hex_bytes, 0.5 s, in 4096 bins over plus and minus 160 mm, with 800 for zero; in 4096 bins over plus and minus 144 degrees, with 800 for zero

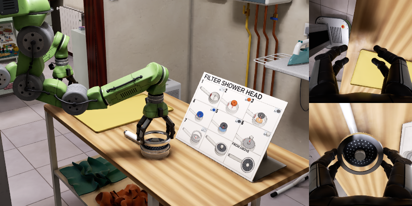R 2 736 1458, -1 100 -1, 91 1 41, 106, tips 19 -62 147, 18 60 146, -18 60 147, -18 -62 147. L -424 708 1841, 0 100 0, 63 0 77, 62, tips 19 39 147, 18 -39 146, -18 -39 147, -18 39 147. Base. Camera 806, 0 38 93, 100 0 0

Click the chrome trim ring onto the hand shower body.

8018078A280080080045F80080080080080080080080080080080080080080080080080080081A800800800800800800800800800800800800800800800
